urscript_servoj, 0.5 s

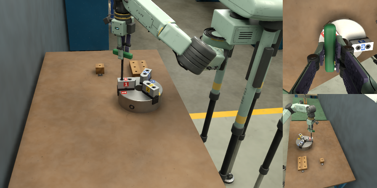R joints -59 110 62 107 61 109 -20, 630 1 1059, 0 0 -100, -62 -79 0, 17. Torso joints 618. Base. Camera 745 1013 1544, -16 -82 -55, -99 16 5
servoj([-1.0262, 1.9176, 1.0881, 1.8660, 1.0718, 1.8967, -0.3425])
rq_move(219)
set_torso([0.618])
set_base([0.000, 0.000, 0.0000])

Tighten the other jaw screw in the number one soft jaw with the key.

servoj([-1.0194, 1.9119, 1.0902, 1.8610, 1.0829, 1.9013, 0.7571])
rq_move(255)
set_base([0.000, 0.000, 0.0001])
